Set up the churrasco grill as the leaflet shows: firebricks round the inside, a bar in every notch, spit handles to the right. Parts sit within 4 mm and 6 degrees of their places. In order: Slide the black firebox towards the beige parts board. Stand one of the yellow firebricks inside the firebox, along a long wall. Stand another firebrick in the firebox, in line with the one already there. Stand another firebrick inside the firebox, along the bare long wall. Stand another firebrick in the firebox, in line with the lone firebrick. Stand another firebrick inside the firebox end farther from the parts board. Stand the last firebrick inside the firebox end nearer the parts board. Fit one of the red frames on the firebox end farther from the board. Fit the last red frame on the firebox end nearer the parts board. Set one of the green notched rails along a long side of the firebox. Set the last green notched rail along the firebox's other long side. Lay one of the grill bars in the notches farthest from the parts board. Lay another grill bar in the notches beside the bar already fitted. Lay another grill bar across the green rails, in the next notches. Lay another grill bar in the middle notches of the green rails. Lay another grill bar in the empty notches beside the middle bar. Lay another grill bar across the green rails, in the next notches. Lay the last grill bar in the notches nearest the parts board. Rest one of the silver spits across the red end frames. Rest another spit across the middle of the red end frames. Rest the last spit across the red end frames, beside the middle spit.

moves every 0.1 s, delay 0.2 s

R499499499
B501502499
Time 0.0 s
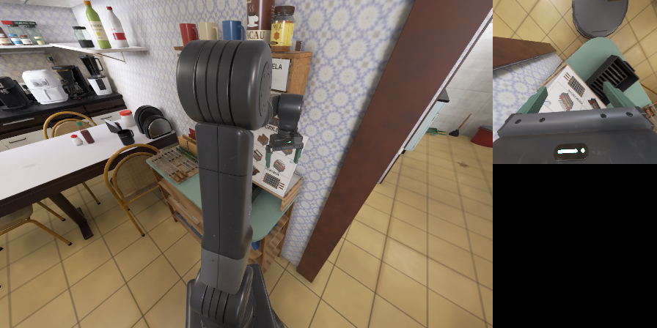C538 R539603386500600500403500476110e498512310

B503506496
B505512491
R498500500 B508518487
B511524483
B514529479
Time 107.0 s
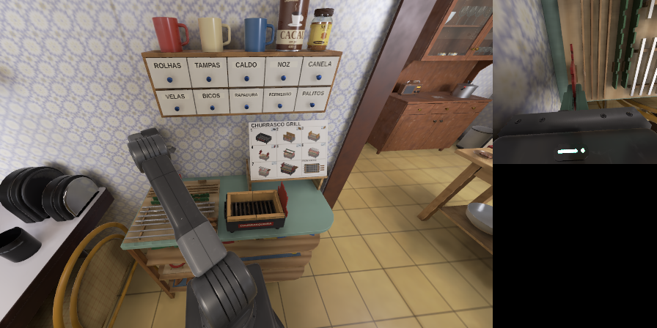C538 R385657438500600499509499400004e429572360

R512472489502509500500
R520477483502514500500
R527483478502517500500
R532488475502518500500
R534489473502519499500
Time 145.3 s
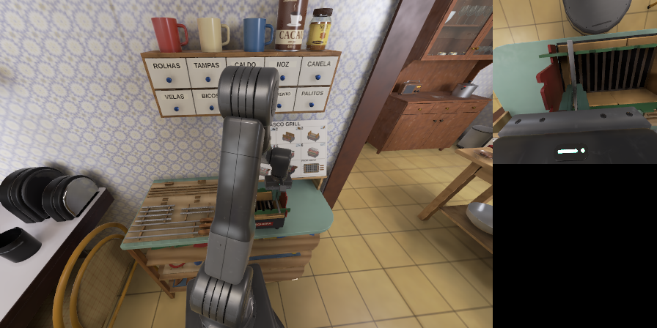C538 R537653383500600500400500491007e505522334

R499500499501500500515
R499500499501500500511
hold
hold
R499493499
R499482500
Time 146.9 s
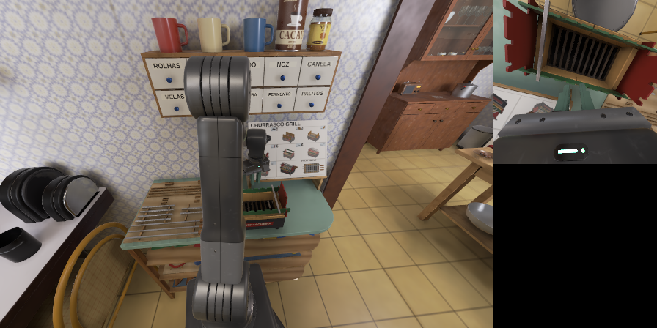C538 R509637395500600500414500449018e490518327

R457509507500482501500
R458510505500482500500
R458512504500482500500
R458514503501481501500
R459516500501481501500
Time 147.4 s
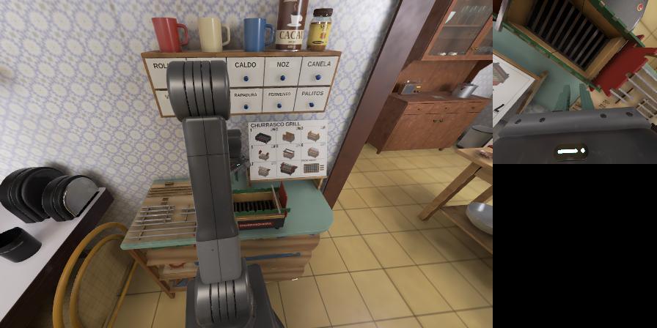C538 R485641400501600499437500423018e480521332

R460517498500482500500
R460519497500482500500
R461522495500482501500
R463524492500482501500
R464526490500482501500
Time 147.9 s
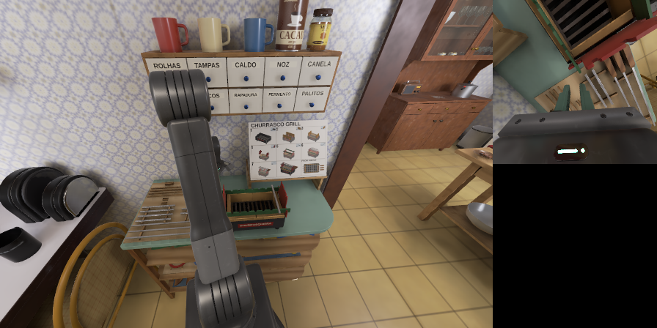C538 R463652400501600500468500405018e469526338

R465529488500482501500
R466531486500482500500
R473529486501485500500
R483524489501490501500
R492515493500494501500
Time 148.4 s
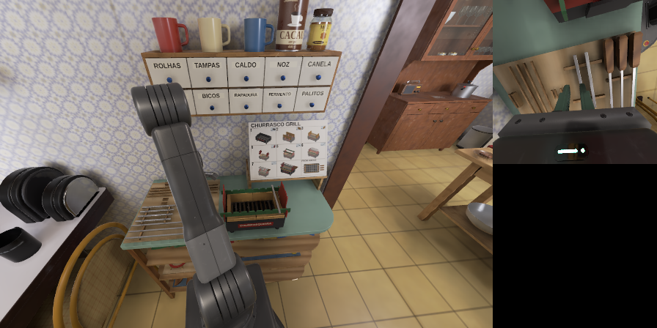C538 R443668393501600500502500400018e454534343

R497506497
hold
hold
hold
hold
R502499499
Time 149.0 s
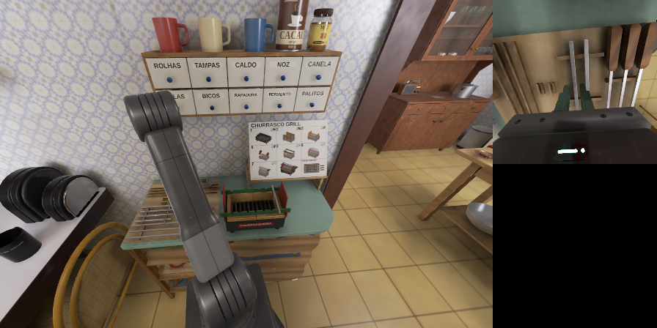C538 R440673391500600500509500400018e451536344

hold
hold
hold
R501510500
R501521500
R500521500
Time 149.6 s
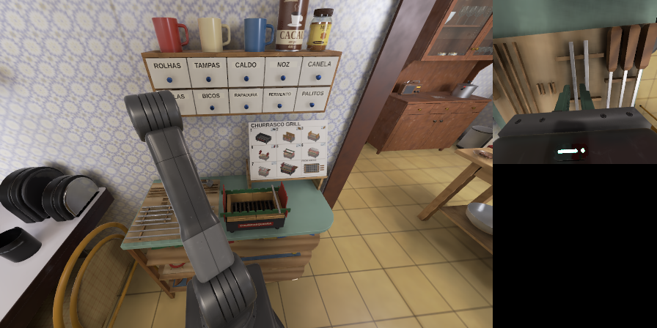C538 R440675391500600500509500400018e451537345

R500514499
R501507499
hold
R501499499
R500499499500500500482
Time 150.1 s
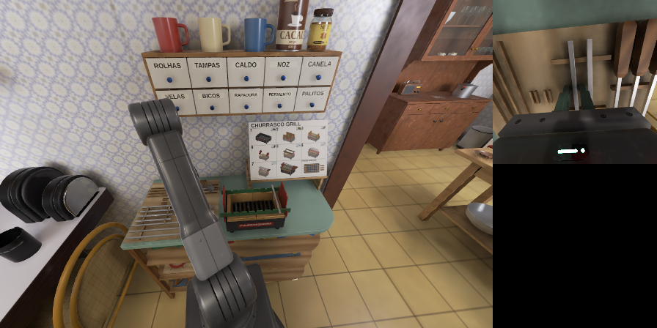C538 R440682391500600500509500400018e448542349

hold
hold
R501499499
hold
hold
hold
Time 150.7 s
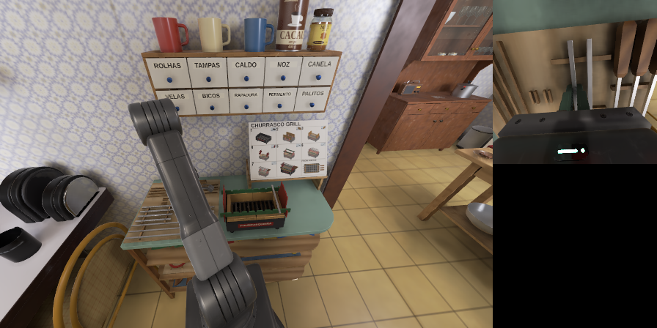C538 R440682391500600500509500400007e448541349

hold
R501487501
R502474504500502500500
R504462510500506500500
R507455517500509500500
R514454522500513500500
R520458523500516500500
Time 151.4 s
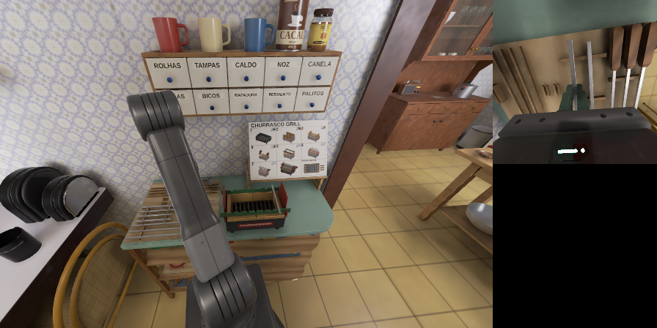C538 R441667396500600500501500400007e455533343

R524465520500518500500
R527471515500519500500
R530476510500519500500
R532479506500518499500
R534483502500518499500
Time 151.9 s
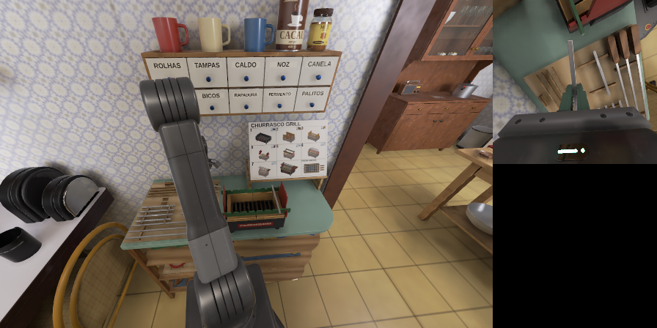C538 R455649406499600500467500405007e467527339

R536486499500518500500
R538489496500519500500
R539491494500519500500
R540494491500518500500
R542495488500518499500
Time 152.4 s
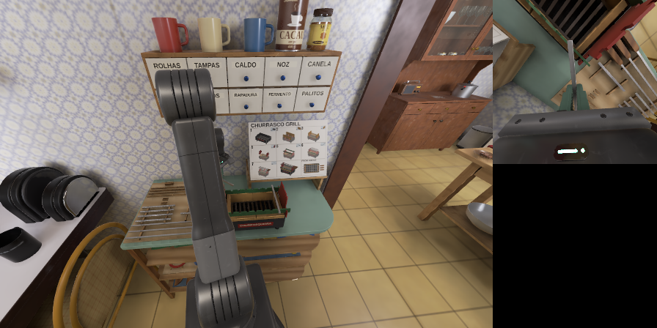C538 R475642406499600500436499423007e477523335

R543497485500519499500
R543498484500519500500
R544500482500518500500
R545502480500518499500
R545504479500519499500
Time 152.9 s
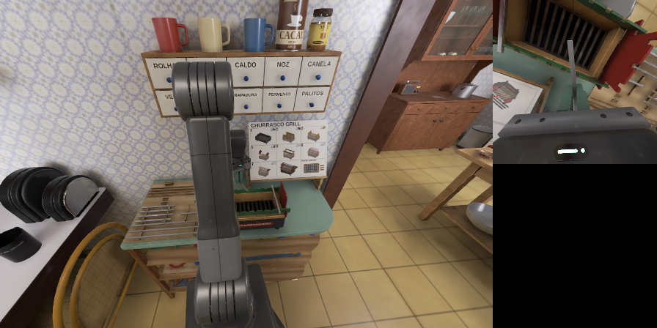C538 R499641398499600500413499450007e487519331

R545506477500519499500
R545509476500518499500
R543511476500517500500
R533512481500513500500
R521511487500508499500
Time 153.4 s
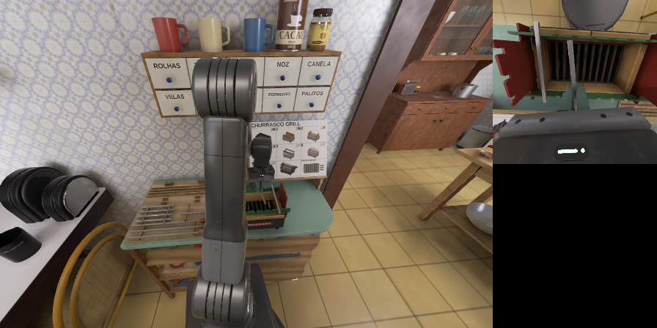C538 R523645386499600500401499484007e498519329

R510506493500504499500
hold
hold
hold
hold
hold
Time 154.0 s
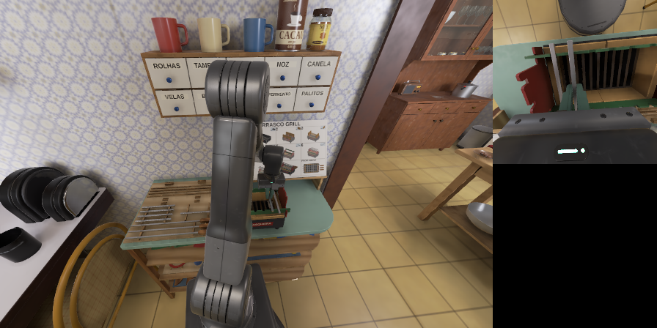C538 R529649383500600500400500491007e501519330

R498500500
hold
R499499499
hold
hold
R499504499
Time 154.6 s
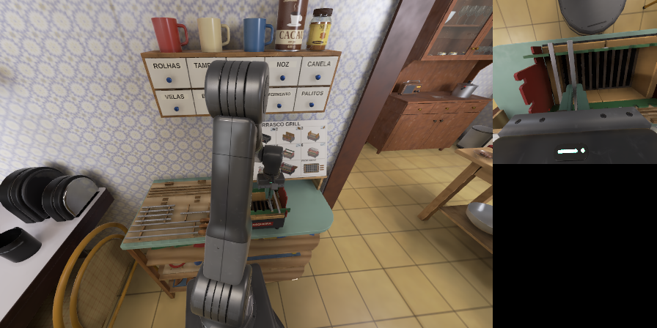C538 R529649383500600500400500491007e500519330

R499508498500501500500
R499509498
R500508499
hold
hold
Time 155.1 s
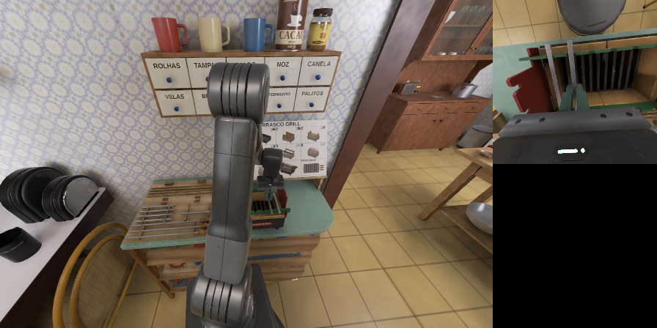C538 R529653382500600500400500492007e501521333

R499500499
hold
R499500499500500500515
R500500499500500500511
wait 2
R499498500
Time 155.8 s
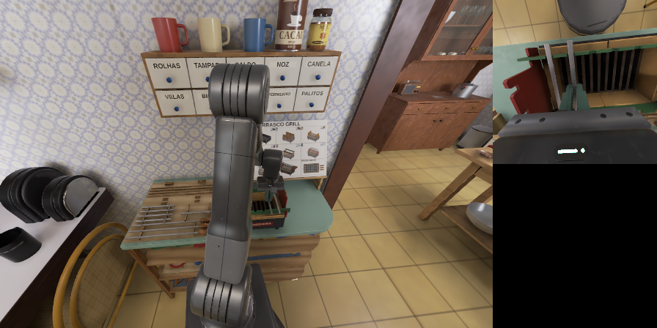C538 R529653382500600500400500492018e501521333

R498488500
R496477502500498500500
R487471509500493500500
R476471516500488500500
R467478521500485500500
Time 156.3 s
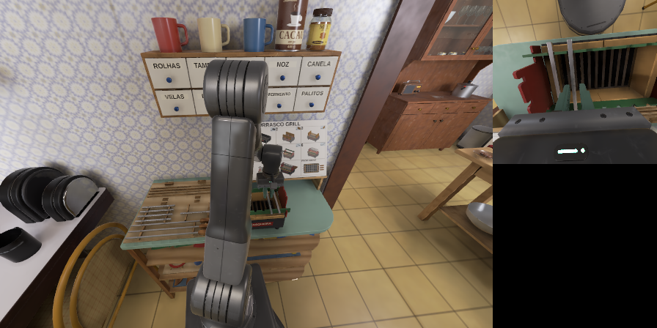C538 R526645384500600500401500487018e499518328

R462487521500483500500
R461494519500482500500
R461497517500481500500
R461501513500481500500
R461504511501482501500
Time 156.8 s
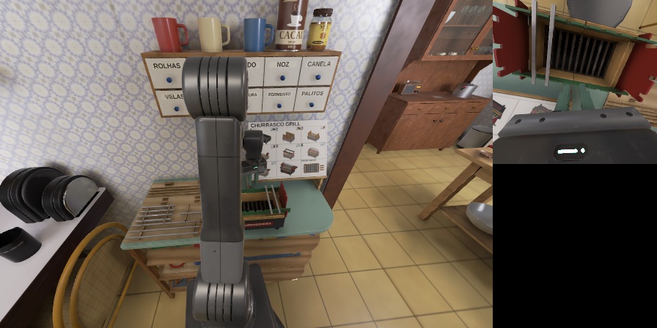C538 R504638396501600500412500453018e490518328

R461507509501482501500
R461508506500482500500
R462510504500482500500
R462511502500481501500
R463513500500481501500
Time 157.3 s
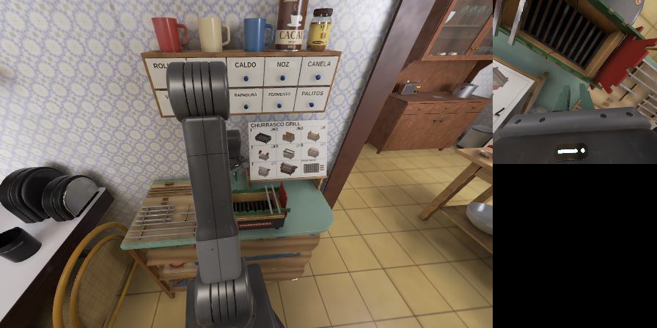C538 R483643400501600500434500425018e481521332

R464515497500482500500
R464517494501482500500
R464518492501482501500
R465519490500482501500
R467521488500482500500
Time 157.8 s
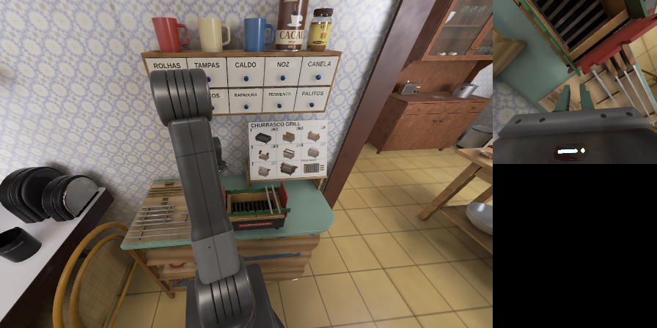C538 R465651399500600500461501408018e471524336

R467523485500482500500
R468524482500482501500
R470527479500482501500
R473528478500483500500
R480525482500487500500
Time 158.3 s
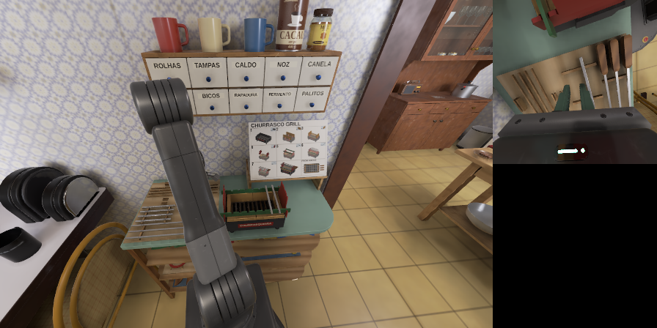C538 R447665390500600500495500400018e458530339

R488519487500492501500
R495510493500496501500
hold
hold
hold
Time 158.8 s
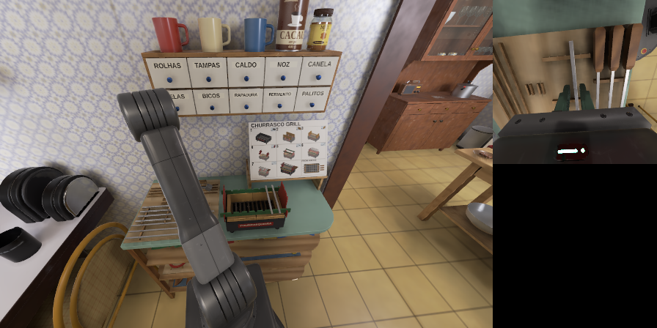C538 R440674384500600500509500400018e451534341

hold
hold
R502499499
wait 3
R501511499
R501521500
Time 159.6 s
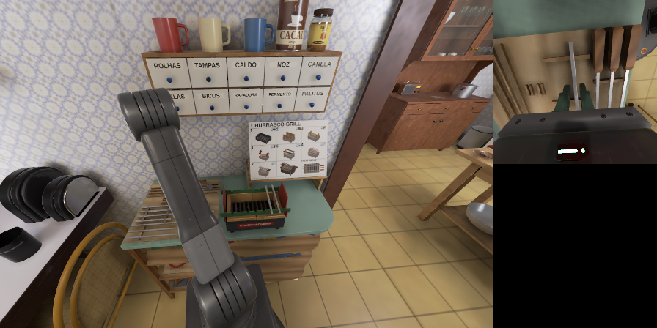C538 R440673384500600500509500400018e451534341

R500520500
R500514499
R501507499
hold
hold
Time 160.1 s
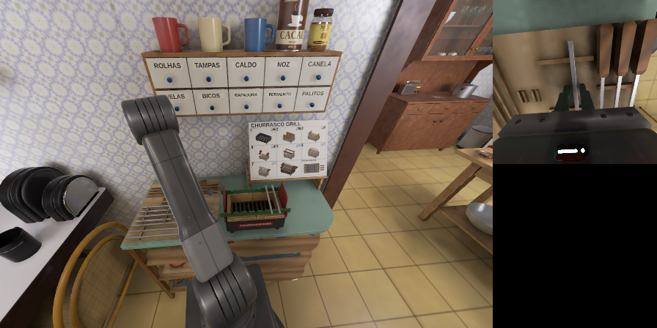C538 R441682384500600500509500400018e448539346

R500499499500500500482
hold
hold
hold
hold
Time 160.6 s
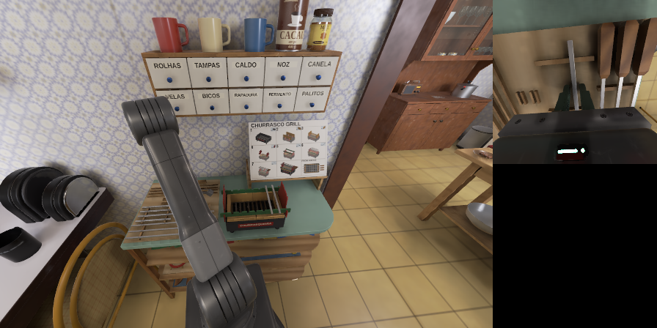C538 R440682384500600500509500400007e447539346

hold
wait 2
R501488498500501500500
R502474496500503500500
R505461491501507500500
R508453486500512500500
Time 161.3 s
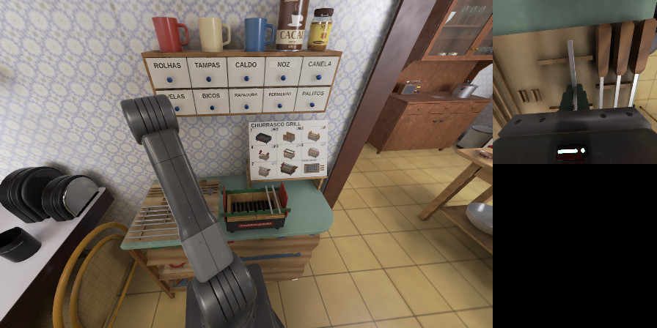C538 R441675383500600500505500400007e450536342

R511452484500516500500
R515455484500518500500
R519459485500518500500
R521463486499518500500
R523468488499519500500
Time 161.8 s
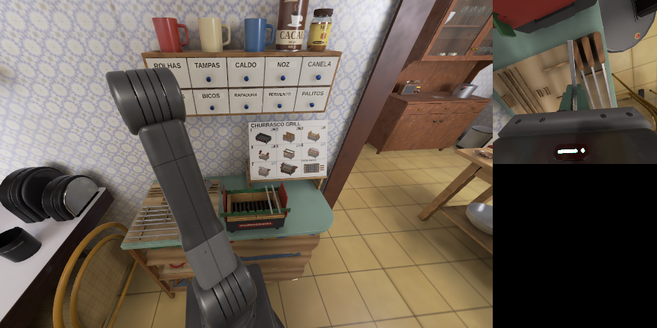C538 R447652376500600501477501403007e465519323

R525471491500519500500
R528475492500518500500
R530478493500518500500
R532482496500518500500
R534485498500518499500
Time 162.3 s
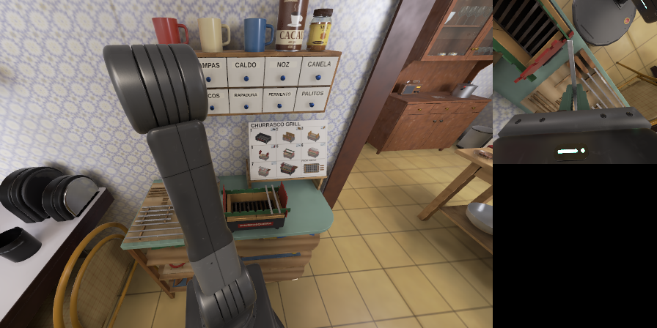C538 R462637371499600500445500417007e478512308

R536489500499519499500
R538492502500519500500
R540496504500518500500
R541500505500518499500
R542505507500518499500
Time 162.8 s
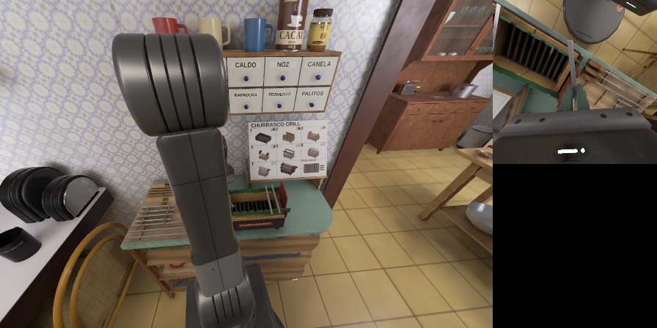C538 R482632372499600500419499441007e485511303

R544509509500518499500
R546514512500518499500
R547518513500518499500
R545523514500517499500
R541525513500515499500
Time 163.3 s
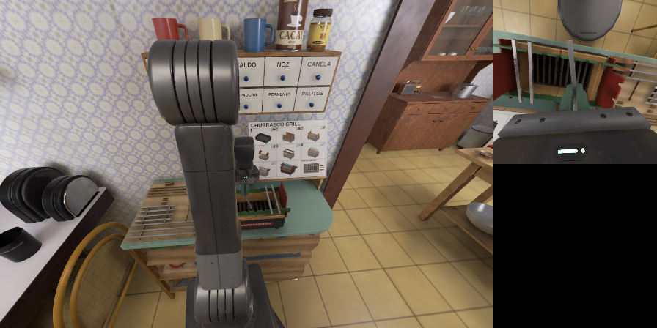C538 R506638377499600500404499473007e491513314

R531523510501512499500
R519519506501507500500
R508511503500503500500
R502503501
hold
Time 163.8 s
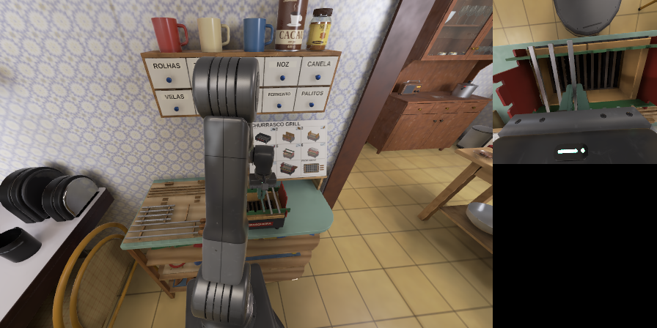C538 R521649382499600500400499492007e497518328

hold
hold
hold
R499499499
R498499499
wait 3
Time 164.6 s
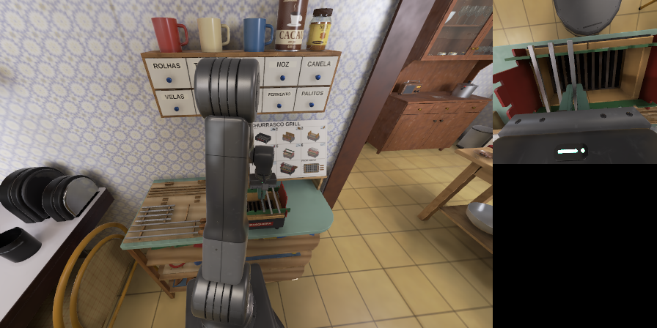C538 R520649382500600500400500492007e496518328

R500504499501500500500
R500509499
R500510499
R500508499
R500504499
hold
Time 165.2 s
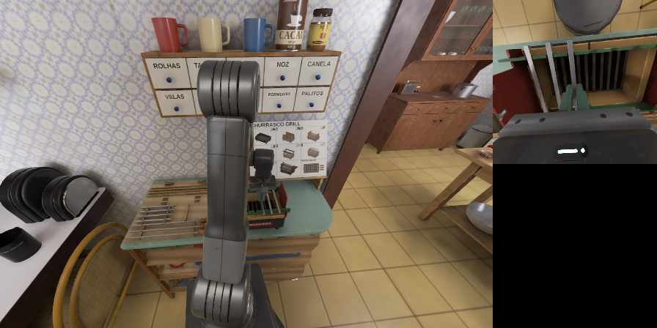C538 R521653382500600500400500492007e497520331

hold
R500500499500500499514
R500500499500500499511
hold
hold
hold
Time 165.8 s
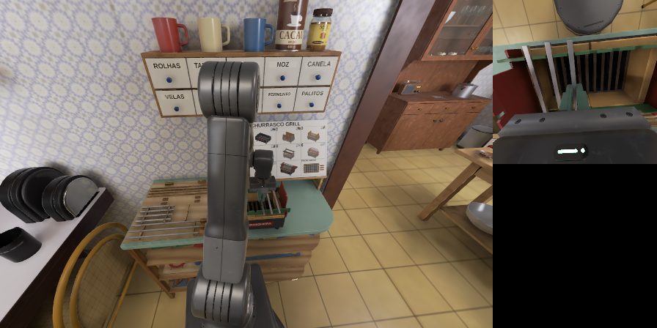C538 R521653382500600500400501492011e497520331

R499500499
R499494500
R498482500
R492474504500497500500
R481472512500493500500
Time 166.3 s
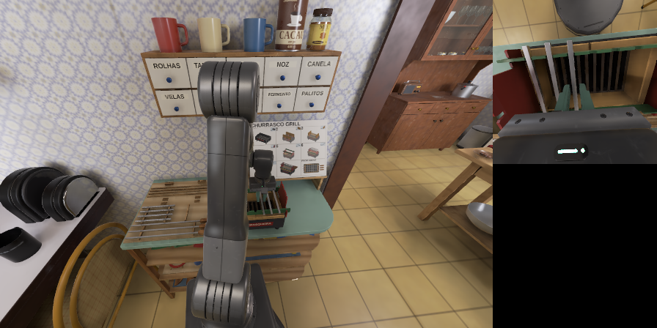C538 R520651382500600500400500492018e496519329

R468476518500489500500
R458485521500486500500
R452494521500484501500
R450499519500482501500
R449503516500482500500
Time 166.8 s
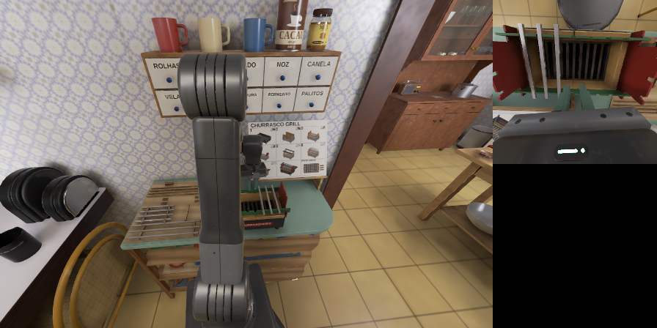C538 R505639390501600500404501473018e489517326

R448506513500482500500
R448508511500482501500
R448509509501482501500
R448511507501482501500
R448512505500482501500
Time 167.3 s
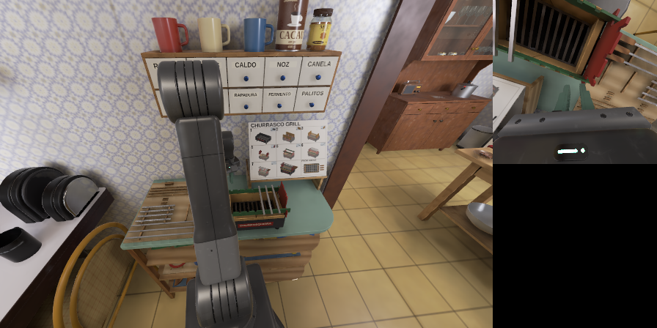C538 R476642398501600500419500442018e477521331

R449513503500482501500
R449513502500482500500
R449514500500482500500
R449515499500483501500
R450515498500483501500
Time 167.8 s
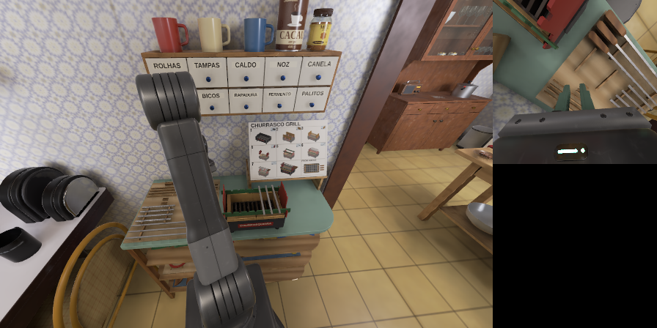C538 R448649401501600500443501418018e462527337

R450516497500483501500
R450517495501483501500
R450517494501483501500
R451517493500484500500
R452518492500484500500
